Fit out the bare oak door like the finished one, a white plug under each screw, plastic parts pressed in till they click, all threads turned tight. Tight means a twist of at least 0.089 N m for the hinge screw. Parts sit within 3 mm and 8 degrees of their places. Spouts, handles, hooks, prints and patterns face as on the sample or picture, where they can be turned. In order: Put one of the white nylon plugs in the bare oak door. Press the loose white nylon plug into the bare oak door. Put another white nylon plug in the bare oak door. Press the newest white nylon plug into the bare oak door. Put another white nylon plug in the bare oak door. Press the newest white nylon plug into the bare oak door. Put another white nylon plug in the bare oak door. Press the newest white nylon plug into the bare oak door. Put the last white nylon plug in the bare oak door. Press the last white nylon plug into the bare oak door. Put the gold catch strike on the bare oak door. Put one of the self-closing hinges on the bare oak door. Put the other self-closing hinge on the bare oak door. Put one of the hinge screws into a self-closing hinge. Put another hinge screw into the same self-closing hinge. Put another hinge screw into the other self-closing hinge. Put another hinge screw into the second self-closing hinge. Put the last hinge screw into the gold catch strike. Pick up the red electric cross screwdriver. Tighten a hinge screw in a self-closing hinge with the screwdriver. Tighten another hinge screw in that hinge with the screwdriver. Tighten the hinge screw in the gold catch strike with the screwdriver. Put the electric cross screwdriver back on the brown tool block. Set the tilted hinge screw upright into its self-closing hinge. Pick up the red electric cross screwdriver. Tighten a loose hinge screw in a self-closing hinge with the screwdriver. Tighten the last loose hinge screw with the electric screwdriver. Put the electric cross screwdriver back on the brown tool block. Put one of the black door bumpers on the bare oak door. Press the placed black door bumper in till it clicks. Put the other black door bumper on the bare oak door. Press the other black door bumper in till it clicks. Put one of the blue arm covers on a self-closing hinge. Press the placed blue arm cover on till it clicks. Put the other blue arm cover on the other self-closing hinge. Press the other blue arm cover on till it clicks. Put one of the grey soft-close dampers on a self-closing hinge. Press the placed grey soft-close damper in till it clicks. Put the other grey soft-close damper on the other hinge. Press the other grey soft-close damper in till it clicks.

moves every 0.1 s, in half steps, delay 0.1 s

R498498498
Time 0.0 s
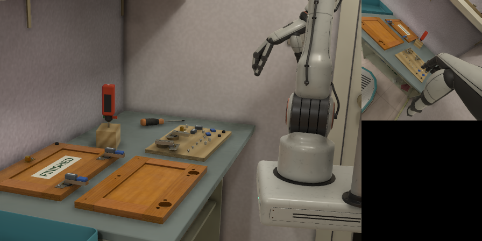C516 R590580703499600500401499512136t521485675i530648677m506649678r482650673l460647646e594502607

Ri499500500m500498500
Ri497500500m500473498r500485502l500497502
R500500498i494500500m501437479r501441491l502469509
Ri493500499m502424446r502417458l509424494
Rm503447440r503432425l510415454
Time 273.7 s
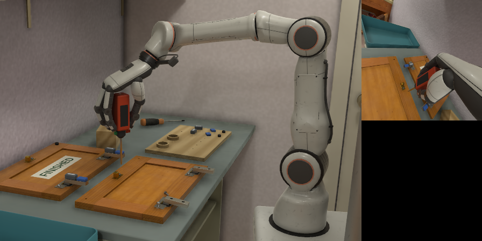C516 R458607618497600500405497471036t509539675i530592678m506599679r483587673l460590655e583537589

R515482611500534500500
R517482609502534498500
R517480611502534500500
R516480613504534500500
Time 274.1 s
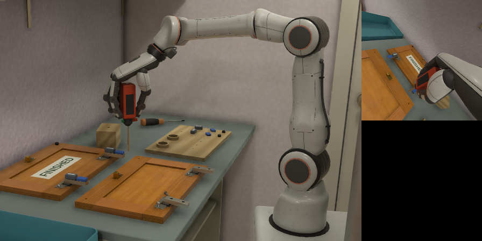C516 R461604641497600499400497495035t508539675i530591678m507600679r483587673l460590655e581537591

R515482609504534500500
R515482609504534500500
R515480611502534500500
R505482604502532500500
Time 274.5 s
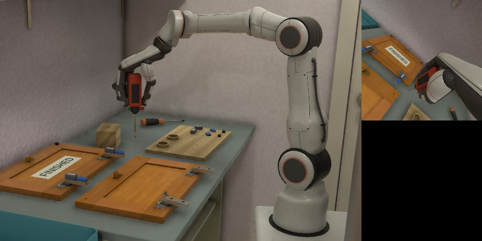C516 R464600665497600500402497520035t507539675i530591678m507600679r483587673l460590655e577538596

R486484594504526500500
R458488574504518500500
R429492556504510502500
R409496540504504502500
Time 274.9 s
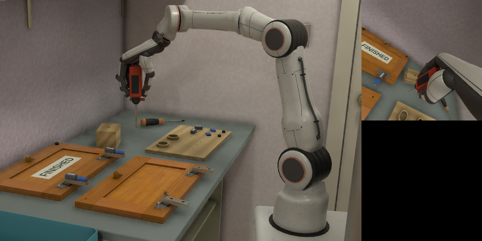C516 R463598683498600500407498538035t507539675i530591678m507600679r483587673l460590655e569541605

R402498530
R418496523t506534489
R445496515502500502500
R470494507
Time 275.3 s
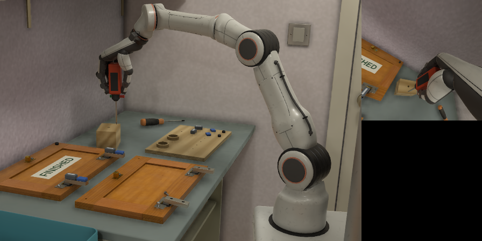C516 R442597693499600501409498541035t507539674i530591678m507600679r483587673l460590655e553550617

R488494501
hold
R500496496
hold
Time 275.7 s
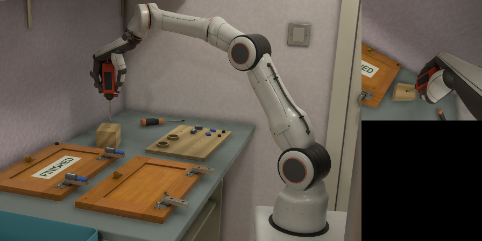C516 R438597694498600502409498541035t506539674i530591678m507600679r483587673l460590655e550552619

hold
hold
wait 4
R504494498
R504494496
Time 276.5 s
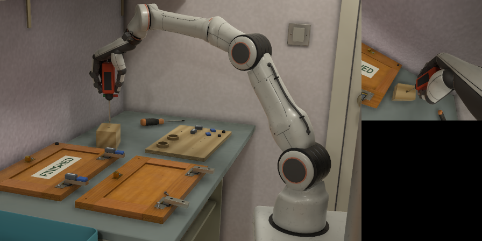C516 R438597694498600502409497541035t506539674i530591678m507600679r483587673l460590655e550552619

hold
hold
hold
R502502496
R501506494502500502500
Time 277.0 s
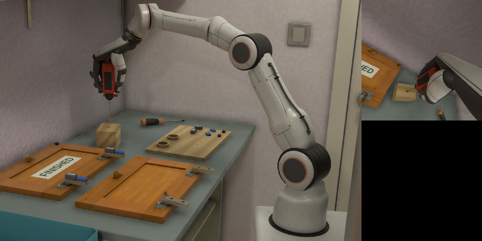C516 R438597694498600502409497541035t506539674i530591678m507600679r483587673l460590655e550552619

R499508494502500504500
R499506494502500504500
R502508496
R502508496
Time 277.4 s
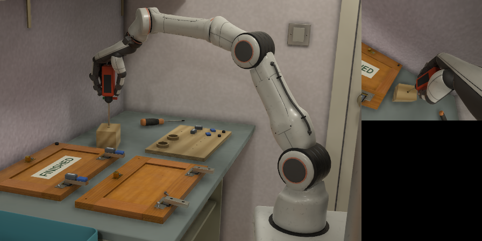C516 R438600693496600503409495541035t506539674i530591678m507600679r483587673l460590655e551550617

R502504498
R502504498
Rt509534490i499481494m499484495
hold
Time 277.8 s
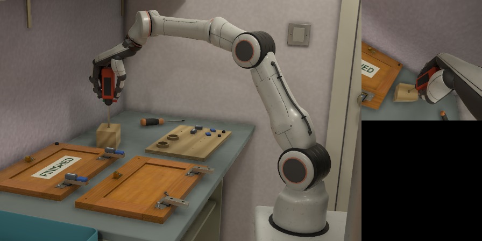C516 R438602693496600503409495541035t506539674i530591678m507600679r483587673l460590655e552550617

hold
R502502498
R502510498
R502526498
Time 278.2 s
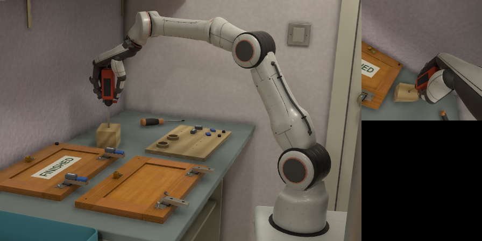C516 R438603693496600503409495541035t507539675i530591678m507600679r483587673l460590655e552550617

R502536498
R502542500
R502538500
R504530498
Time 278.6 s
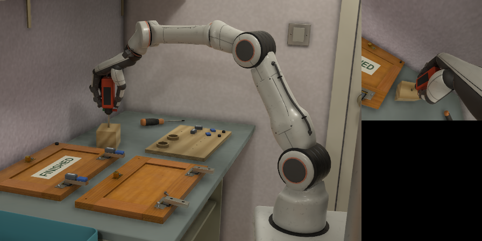C516 R438611693496600503409495541035t507539675i530591678m507600679r483587673l460590655e552550617

R504516498t507534489
R502508498
R502504498
R502502498
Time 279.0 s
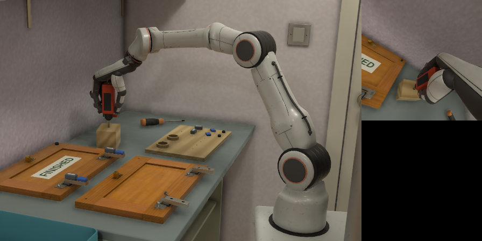C516 R438615693495600503409495541035t507539674i530591678m507600679r483587673l460590655e552550616

hold
hold
R502498498t505526493i500485496m500488497
Rt502509498i500495499m500496499
Rt500499500i500501500m500501500
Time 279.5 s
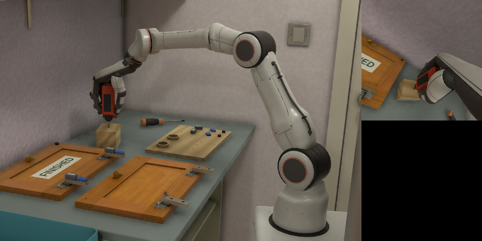C516 R438616693495600503409495541036t507539674i531591679m507600680r483587673l460590655e552550617

Rt500499500i499501500m500501500r500502500l500502500
Rt500499500i500502500m500502500r500503500l500503500
Rt500499500i500502500m500502500r500504500l500504500
Rt503495500i500507499m500505499r500507500l500507500
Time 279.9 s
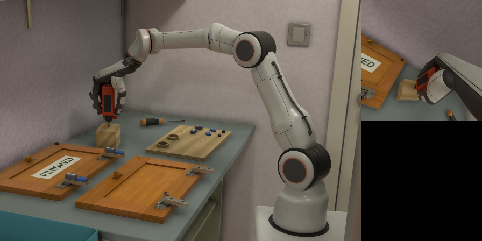C516 R438616693496600503409495541040t506536675i530593679m507602680r483589673l460592655e552550617

Rt508490501i500512499m499508499r500513500l501515500
Rt511486502i500515500m499512499r500518500l501518500
Rt509485501i500516500m499514499r500520500l500519500
Rt506489501i500511500m500509499r500515500l500510500
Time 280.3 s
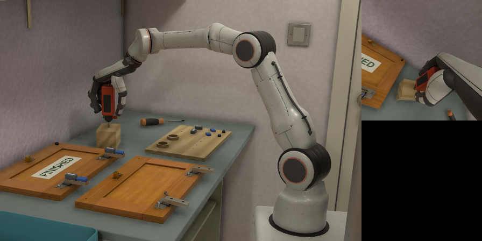C516 R438616693496600503409495541066t516524676i530608678m506613679r483607673l461610655e552550617

Rt503494500m500502499l500507500
Rt502498500m500498500l500504500
hold
hold
hold
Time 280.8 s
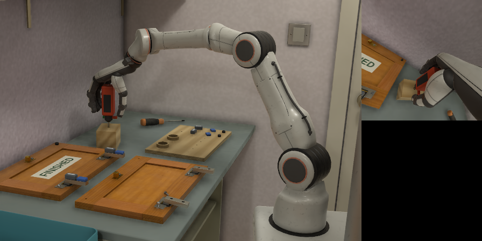C516 R438616693496600503409495541080t521516676i530617678m506618678r483618673l461621655e552550617

R506496505500486498500
R511496515498474496500
R512496523498468496500
R509498529498468496500
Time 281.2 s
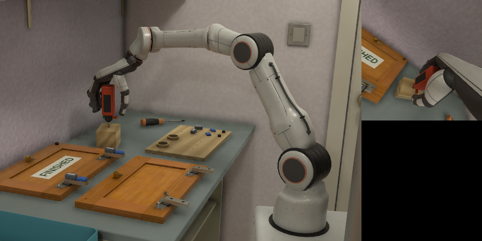C516 R439616695497600502404497529080t521516676i530617678m506617678r483618673l461621655e551551619

R506496542498470496500
R505496554496474496500
R505496562496482498500
R505496562
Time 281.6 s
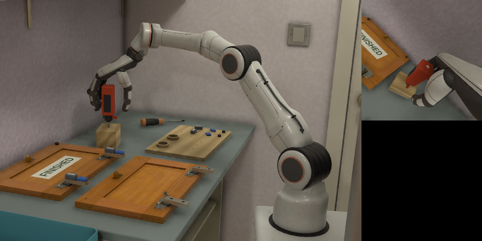C516 R439615705500600500400500508080t521516676i530617678m506617678r483618673l461621655e545562631

R506496542
hold
hold
hold
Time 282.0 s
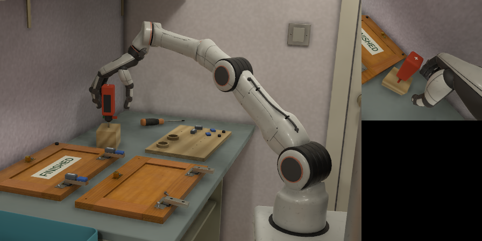C516 R440615712500600499400500506080t521516676i530617678m506617678r483618673l461621655e541572640

hold
Rt501497501i499504501m500496499r500499500
Rt501489502i497513502m500476488r500486498l501494500
Rt500479501i494523500m501454464r501455476l505466495
Rt500476499i493523498m503453443r503442441l509438468
